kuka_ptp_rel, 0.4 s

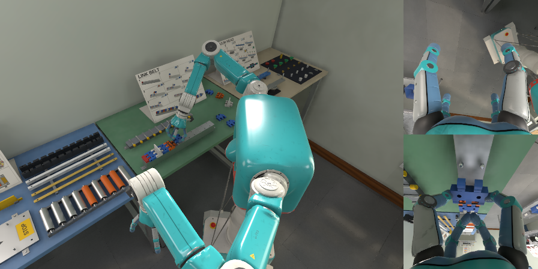R joints 100 67 -106 127 72 -39 -5, 430 -160 101, 32 35 -88, -14 94 32, 39, tips 0 -47 123, 39 0 123, 0 5 113, -6 0 113. L joints 92 92 -70 118 -68 96 -27, 368 364 251, 0 0 -100, 27 -96 0, 126, tips 0 73 123, 73 0 123, 0 -73 123, -73 0 123. Torso joints 443. Base. Camera 214 666 951, 6 -71 -70, -99 -10 2

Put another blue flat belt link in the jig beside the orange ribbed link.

R: PTP_REL {A1 -0.36, A2 -2.36, A3 0.01, A4 -1.40, A5 -0.12, A6 -0.90, A7 0.42}
R: GRIP(24.1)
R: SET_index({index_x 0.0, index_y -1.0, index_z 0.0})
